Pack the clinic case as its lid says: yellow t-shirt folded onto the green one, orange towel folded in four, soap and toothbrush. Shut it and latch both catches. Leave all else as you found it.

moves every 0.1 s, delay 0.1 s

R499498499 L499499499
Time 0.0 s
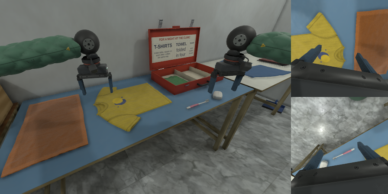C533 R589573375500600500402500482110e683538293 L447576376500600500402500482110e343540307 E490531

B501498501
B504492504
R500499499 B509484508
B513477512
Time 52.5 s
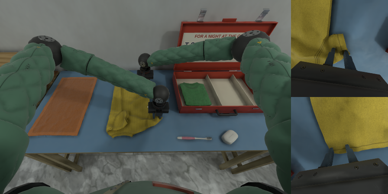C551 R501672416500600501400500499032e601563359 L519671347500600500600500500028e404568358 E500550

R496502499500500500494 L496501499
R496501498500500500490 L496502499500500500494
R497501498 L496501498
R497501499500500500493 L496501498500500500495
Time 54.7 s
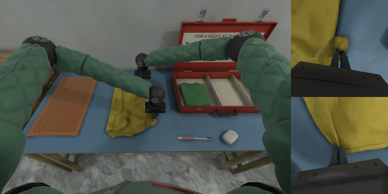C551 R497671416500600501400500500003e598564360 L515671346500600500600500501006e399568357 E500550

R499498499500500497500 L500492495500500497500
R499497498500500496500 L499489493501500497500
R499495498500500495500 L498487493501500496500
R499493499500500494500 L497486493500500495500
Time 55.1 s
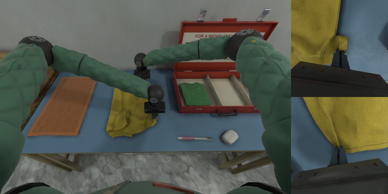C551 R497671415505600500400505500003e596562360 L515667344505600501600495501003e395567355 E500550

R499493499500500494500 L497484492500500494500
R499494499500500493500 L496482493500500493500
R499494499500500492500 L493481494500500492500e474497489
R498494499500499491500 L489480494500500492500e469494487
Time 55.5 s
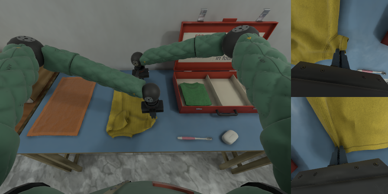C551 R497669415515599500401515500003e589559362 L513660342514599501599486501003e386565352 E500550

R497494499500500491500 L485480494500500492500
R496494499500500491500 L483481496499500491500
R497495500500500492500 L482484496499500491500
R496496499500500492500 L481488497500500492500
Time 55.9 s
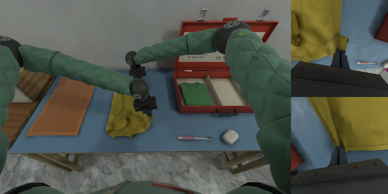C551 R496666415527596500404527499003e583557363 L508653340526597500597474501003e374563346 E500550

R496496499500500492500 L480490498500500492500e464499475
R496496499500500492500 L479492498500500492500
R496497499500500492500 L479493498500501492500
R495498499501500492500 L479495498500500492500
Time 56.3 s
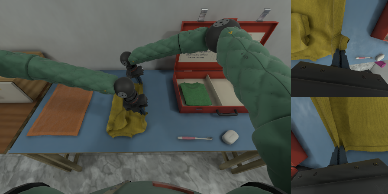C551 R494665415539592499408539499003e572556365 L497648339539592501592461501003e354563331 E500550

R495498499501500492500 L478496498500500492500
R495498499500500491500 L477499498500500491500e468501467
R494499499500499491500 L478502499500500491500e472503468
R494499500501499492500 L478505499500500492500e475505469
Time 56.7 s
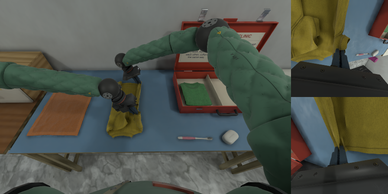C551 R491665415551586499414551499003e562556365 L487647340550586501586450500003e340564317 E500550

R495500500501500492500 L479507498500500492500
R495500499500500492500 L481508499500500492500
R495500499500500493500 L482509499500500493500
R496500499500500493500 L484510499500500494500
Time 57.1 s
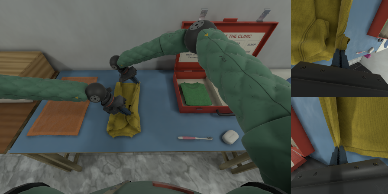C551 R489665416561580500420561499003e553558365 L478651340560580501580440500003e331567303 E500550

R497501499500500494500 L486511498500500494500
R496501499501500494500 L487512498500500494500
R497501500501500495500 L489512498500500495500
R498502499500499496500 L492512498500500497500e497503494
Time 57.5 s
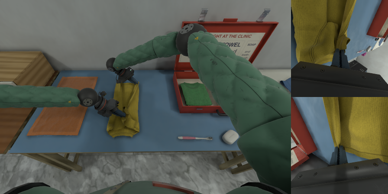C551 R487666416568574500426568500003e545560364 L472656340567574501574433500003e326569295 E500550

R500502499 L495511499500500498500
R500501499500500499500 L497509499
R500501499500500499500 L498507498500501499500
R500501499 L499505498
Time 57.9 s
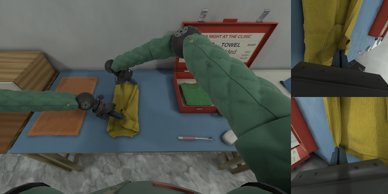C551 R486668416570571500429570499003e543562363 L469662340569572501572431500003e325571294 E500550

R500501499501500499500 L499505498500500499500
L500503498
L501501499
hold
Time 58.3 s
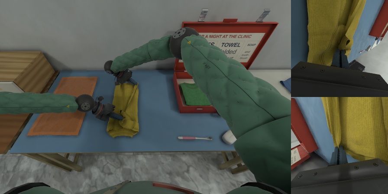C551 R486668416571570500430571500003e542562363 L468664340571571501571429500003e326572293 E500550

hold
L501499498
hold
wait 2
L501501498
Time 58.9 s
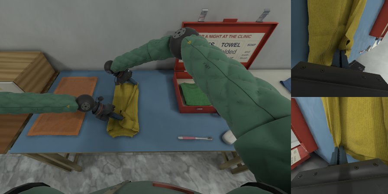C551 R486668416571571500429571500003e542562363 L468664340570571501571430500003e325572293 E500550

L501504498
L500505498
R502499500500500500511 L501504498500500500511
R504498500 L503500498
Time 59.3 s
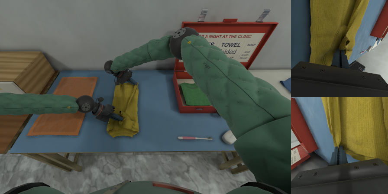C551 R486668416571571500429571500003e542562363 L468666340570571501571430500003e326573293 E500550

R505496499500500500516 L504496499500500500516
R505495499 L505495499
R503499498500499501505 L504496499500500501505
R503498499 L503496499
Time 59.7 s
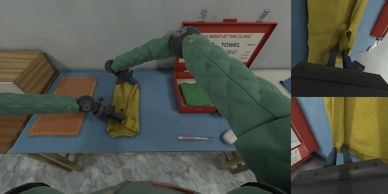C551 R487667416571571500429571500023e544561364 L469665340570571501571430500024e326573294 E500550

R503499499500500500500 L503497499500500500500
L503498498
R501499498
R500498498 L501498499
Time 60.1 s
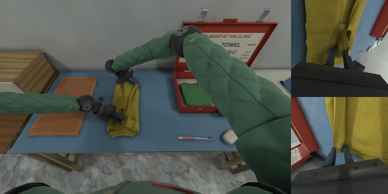C551 R488667416571570500430571500023e544561364 L470665340570571501571430500024e326572294 E500550

L501497499
R499497498 L500497499
R497496498 L500497498
R496495499 L499496498
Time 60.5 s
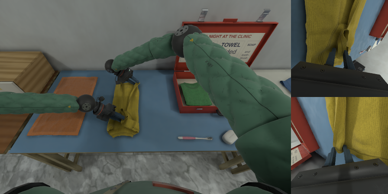C551 R487666416571570500430571500024e543560363 L469664340570571501571430500024e326572294 E500550

R496494499 L498495499
R496493499 L497494499
R495493499 L497494498
R495492499 L496493499
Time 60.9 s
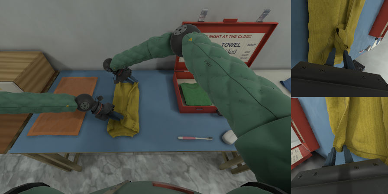C551 R484664416571571500429571499024e542560363 L467662340570571501571430500024e325571292 E500550

R495491499 L495492499
R494491499 L494491498
R494491499 L493490498
R494490499 L491489499
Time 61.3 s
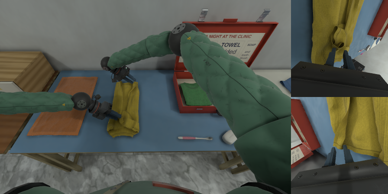C551 R481661416571570500430571499024e540558363 L464659340570571501571430500024e322569288 E500550

R494490499 L491489499
R494491498500501502500 L490489499500501501500
R495491498500503503503 L488488499500503502503e495491493
R495490498500506504500 L486488498500505503500
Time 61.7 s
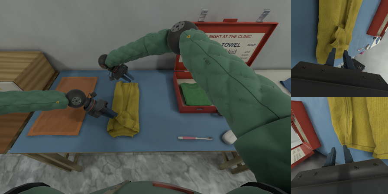C551 R478657416569572499428569501024e540556363 L459654340569572500572431499024e320566283 E500550

R494491498500508506506 L484487499500506505505
R494491497501510508500 L484487499500507506500
R494491496501511509503 L483487499500508507503
R495491497501512509500 L482487498501509507500
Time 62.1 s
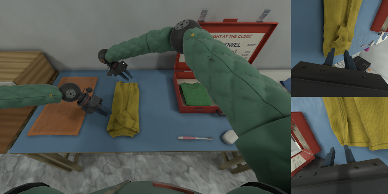C551 R475653415560579490422561512033e544556364 L451649340563578493577437491032e318562279 E500550

R494492497502513510500 L481486498501509508503
R494493497503514510500 L480487499501510508500
R495493497504515510504 L479487500502511509500
R495493497504514510500 L480487500502511508500
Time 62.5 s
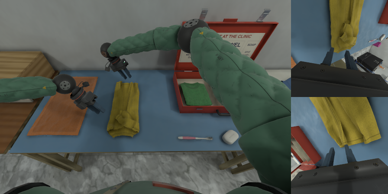C551 R472651414545588483418548532037e551556365 L442644339552585486582447478035e317559277 E500550

R496493498504514509500 L481486500502510508500
R497495498504514508500e506504501 L482488499503509508500
R497496498504514507500 L482488500503510507503
R498496498504513506500 L483488500502509506500e500493501
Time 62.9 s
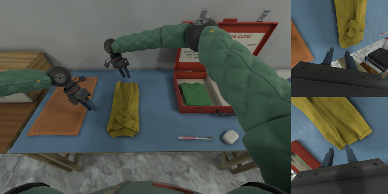C551 R470649414530593480422536551037e559555365 L433639340539590483582457463035e316556274 E500550

R499497498504512506500 L483489501502508506500e500494501
R499497499504512505500 L484489501503509506500e499494500
R500497499504513504500 L484488501503509506500
R499496499504513504500 L484488501503508506500
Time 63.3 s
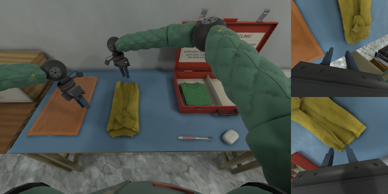C551 R469648414519596481431527567037e565555365 L425634341529594482580466451038e315553272 E500550

R500497499504513504500 L484488501504508506500
R500497499504513504500 L484489501504509505500
R500497499504513504500 L485489502504509505500
R500498499505513503500 L485489502504508505500
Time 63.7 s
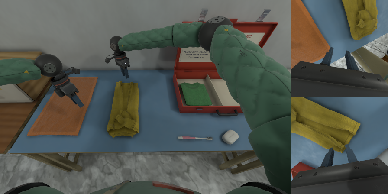C551 R468648414510598484445519581037e571554365 L418630342520597484575475439038e314552269 E500550

R501498499505513503500 L484489502504508505500
R500497499504514503500 L484489502504509505500
R500497499504514502500 L485489503504509505500
R501498500505514501500 L486489503504509504500
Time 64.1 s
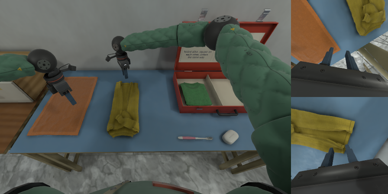C551 R468647414504599490462511592037e575553365 L411626343511599488568484429038e313551266 E500550

R502498499504513501500 L487490502504508504500
R502497499504512501500 L488491502504507504500
R501497499504511501500 L489491502504507503500
R501498499503510501500 L491492502504507503500
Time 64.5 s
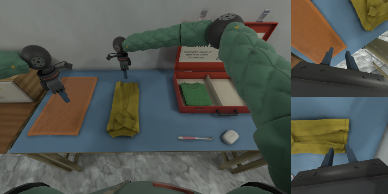C551 R468647414501600495480505598037e577552365 L405622345505600493560492421038e312550262 E500550

R502498499502509501500 L492493501503506503500
R502498500502508501500 L493494501503505502500
R502499499502507500500 L494494501503504502500
R502499499501506500500 L495495501502503502500
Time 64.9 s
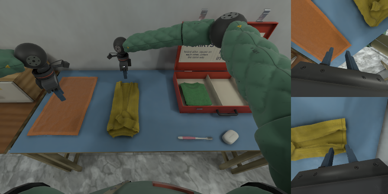C551 R469647414500600498493502600037e579551365 L401620346501600498554498416038e311550259 E500550

R501498499501505500500 L496496501501503501500
R501498499501504500500 L498496500501502500500
L499497499501502501500
R502499499500501500500 L500498499501501501500
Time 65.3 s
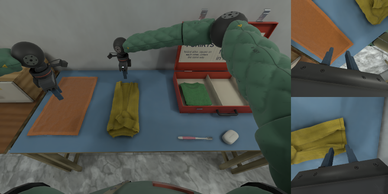C551 R469647414500600499498501600037e579550365 L400619346500600499550500414038e311550258 E500550

hold
L501498499
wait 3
L502498499
R501498499
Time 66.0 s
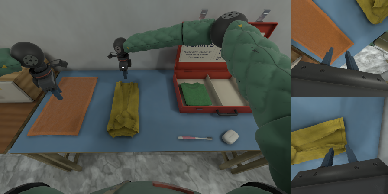C551 R469647414500600499499501600037e579550365 L400619346499600500551500414038e311550258 E500550

hold
hold
R501502498e491505501
R500507497501500500503e491507501
R499513497e489511501
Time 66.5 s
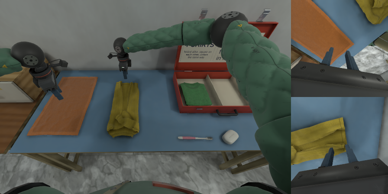C551 R469648414500600499499501600037e578550365 L400619346499600500551500414038e311550258 E500550

R499519497500501500504
R499522496
R499522496501500501500
R499519497
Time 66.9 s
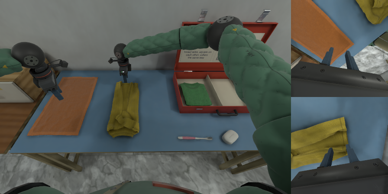C551 R468657413500600500500500600041e577556365 L400619346499600500551500414038e311550258 E500550

R499518497
R499515497
R500512498
R501510499
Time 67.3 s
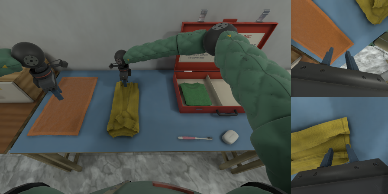C551 R467665412500600500499500600041e575561365 L400619346499600500551500414038e311550258 E500550

R502509499
R502507499
R501505499
R500502499
